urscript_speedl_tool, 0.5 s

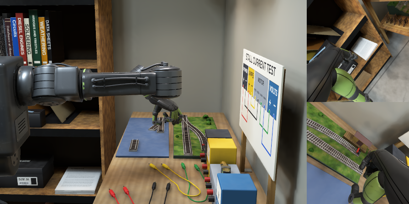R 50 401 1261, -1 100 2, 100 1 -4, 23, tips 17 21 107, 17 73 107, 7 43 74, -10 40 65, -21 39 59. L -563 400 1320, -1 100 -1, -42 -1 -91, 96, tips 15 12 123, 21 -106 124, 4 -106 125, -12 -107 122, -28 -104 102. Base. Camera 509, 0 24 97, 100 0 0

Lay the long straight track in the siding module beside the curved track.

speedl(in_tool([0.000, 0.001, -0.002, 0.00, 0.00, 0.00]), a=5) # right
rq_move(194) # right
set_thumb([0.000, 0.000, 0.000]) # right
set_index([0.000, 0.000, 0.000]) # right
set_middle([0.000, 0.000, 0.000]) # right
set_ring([0.000, 0.000, 0.000]) # right
set_little([0.000, 0.000, 0.000]) # right
speedl(in_tool([0.000, 0.000, 0.000, 0.00, 0.00, 0.00]), a=5) # left
rq_move(0) # left
set_thumb([0.000, 0.000, 0.000]) # left
set_index([0.000, 0.000, 0.000]) # left
set_middle([0.000, 0.000, 0.000]) # left
set_ring([0.000, 0.000, 0.000]) # left
set_little([0.000, 0.000, 0.000]) # left
set_base([0.000, 0.000, 0.000])
